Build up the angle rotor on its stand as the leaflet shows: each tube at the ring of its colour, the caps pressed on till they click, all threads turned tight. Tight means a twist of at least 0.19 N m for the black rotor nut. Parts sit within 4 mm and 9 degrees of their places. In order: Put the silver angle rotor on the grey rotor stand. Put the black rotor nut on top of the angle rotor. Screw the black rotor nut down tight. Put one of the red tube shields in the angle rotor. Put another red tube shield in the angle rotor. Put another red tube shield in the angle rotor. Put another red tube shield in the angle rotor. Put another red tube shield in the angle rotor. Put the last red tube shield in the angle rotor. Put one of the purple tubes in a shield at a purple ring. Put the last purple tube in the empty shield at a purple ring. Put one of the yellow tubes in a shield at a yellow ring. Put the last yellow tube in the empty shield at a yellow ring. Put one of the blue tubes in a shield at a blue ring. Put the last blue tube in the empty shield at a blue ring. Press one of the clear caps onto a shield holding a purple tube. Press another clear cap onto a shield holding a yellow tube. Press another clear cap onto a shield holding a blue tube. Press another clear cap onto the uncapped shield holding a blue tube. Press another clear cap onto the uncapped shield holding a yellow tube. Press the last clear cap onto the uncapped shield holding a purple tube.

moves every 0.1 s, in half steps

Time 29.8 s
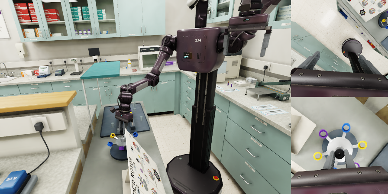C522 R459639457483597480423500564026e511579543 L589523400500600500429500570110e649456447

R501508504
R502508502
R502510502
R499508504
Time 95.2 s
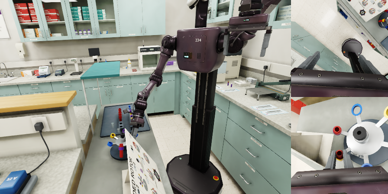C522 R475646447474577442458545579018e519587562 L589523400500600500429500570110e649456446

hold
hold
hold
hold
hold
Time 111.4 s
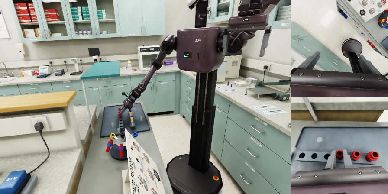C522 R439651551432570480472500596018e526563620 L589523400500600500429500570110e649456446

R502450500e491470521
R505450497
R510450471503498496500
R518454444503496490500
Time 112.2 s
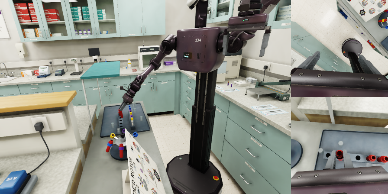C522 R445635532440578480467499595018e521565615 L589523400500600500429500570110e649456446

R530486401506492483500
R532488401506492485500
R532486401506492485500
R530486401506494485500
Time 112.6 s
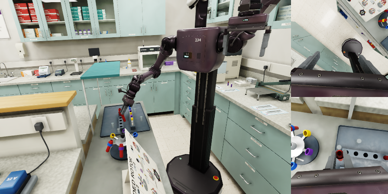C522 R452632507453586482461498592018e520579595 L589523400500600500429500570110e649456446

R530488399506494485500
R530488399506492485500
R532486401506492485500
R532488401506494485500
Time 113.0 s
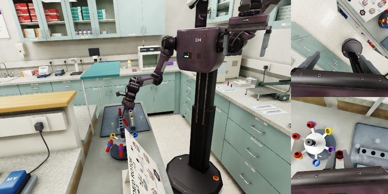C522 R458629484464592484456498590018e520587569 L589523400500600500429500570110e649456446

R533492404506494485500
R535496408506494485500
R532504430504494488500
R526512455501496492500
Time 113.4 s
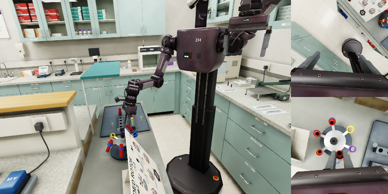C522 R465628465474596487452499588018e520585548 L589523400500600500429500570110e649456446

R517510480
hold
R499500506500500500500
hold
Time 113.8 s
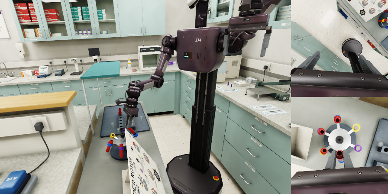C522 R467630461477596488451500587018e520584546 L589523400500600500429500570110e649456446

hold
R500498502
hold
R499498504
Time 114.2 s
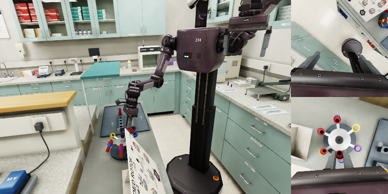C522 R467630461477596488451499587018e519584546 L589523400500600500429500570110e649456446

hold
hold
R499498504
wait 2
R503506505
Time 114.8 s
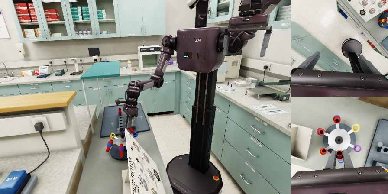C522 R467630461477596488451499587018e519584546 L589523400500600500429500570110e649456446

R507514507
R509518509
R511520510
R515526510
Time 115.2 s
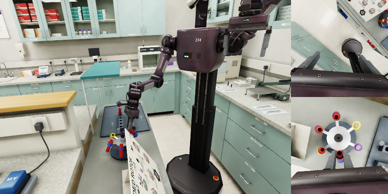C522 R469634462477596488451499587018e520585548 L589523400500600500429500570110e649456446

R518532513
R518536515
R518538515
R516532512e490498513
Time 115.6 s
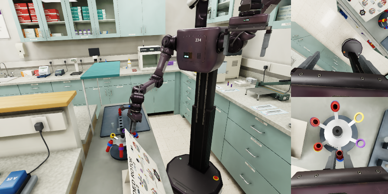C522 R473642464477596488451499587018e520586553 L589523400500600500429500570110e649456446

R513524510500500500511
R507512507
hold
hold
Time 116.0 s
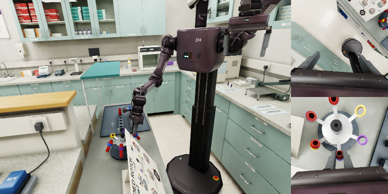C522 R474646466477596488451499587018e519585555 L589523400500600500429500570110e649456446

hold
hold
hold
hold
R485476508
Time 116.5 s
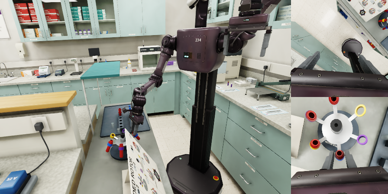C522 R474645466477597488451499587029e519586555 L589523400500600500429500570110e649456446

R469458518500498502500
R463464551498496502500
R460480585497496504500
R460492603497494504500
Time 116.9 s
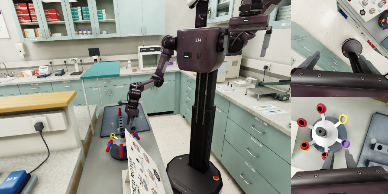C522 R466639479475596486449499586029e521587561 L589523400500600500429500570110e649456446

R461496608495494503500
R463500606497494504500e511500566
R466504604497494506500
R466504602497496504500
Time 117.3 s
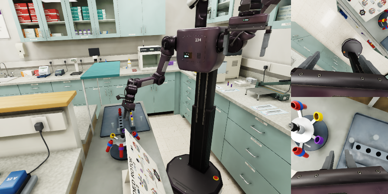C522 R458639502473594482445500583029e525587576 L589523400500600500429500570110e649456446

R468504603497496504500
R468504603497494504500
R468504605497494504500
R468504605497494504500
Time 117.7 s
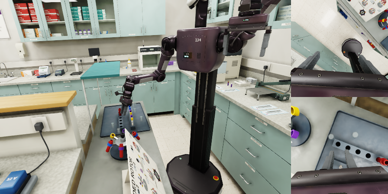C522 R451640522471593479442500581029e528584590 L589523400500600500429500570110e649456446

R468504605497494504500
R468504605497494506500
R468506605497494506500
R468510603497496504500
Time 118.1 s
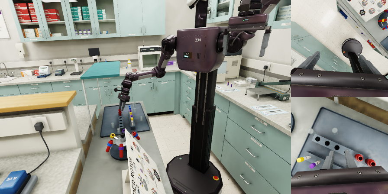C522 R442642548469592475437500578029e530579603 L589523400500600500429500570110e649456446

R470516599497496504500
R477522580497496504500
R484524554
R495516525500498502500
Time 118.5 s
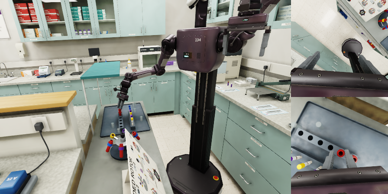C522 R438646562468591473436500577029e531575608 L589523400500600500429500570110e649456446

R499504508
hold
hold
hold
hold
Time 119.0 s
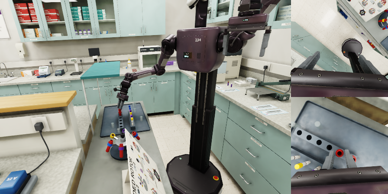C522 R437647563468591473435500576029e531575609 L589523400500600500429500570110e649456446

R504498499
hold
hold
R504498501
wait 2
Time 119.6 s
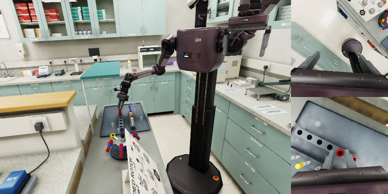C522 R438647563468591473435500576029e531575609 L589523400500600500429500570110e649456446

R502512500
R502526500
R502530500
R502524500
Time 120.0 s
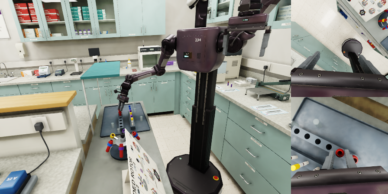C522 R438652563468591473435500576029e531576608 L589523400500600500429500570110e649456446

R502514500
R502506500
hold
hold
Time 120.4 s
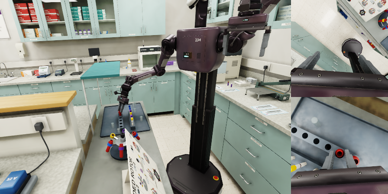C522 R438654563468591473435500576029e531576607 L589523400500600500429500570110e649456446

R502498500500500500480
hold
hold
hold
hold
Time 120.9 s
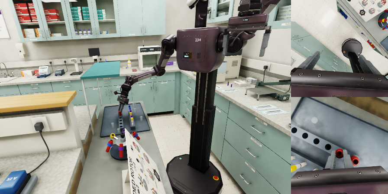C522 R438654563468591473435500576018e530576607 L589523400500600500429500570110e649456446

hold
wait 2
R504478501
R504458501
R502450500
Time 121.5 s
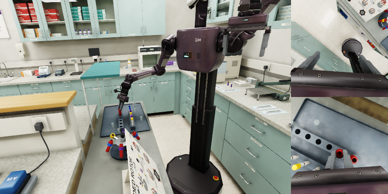C522 R438648563468591473435500576018e531575608 L589523400500600500429500570110e649456446

R503450496
R506452473502498502500
R510454445505494507500
R513462421507494509500
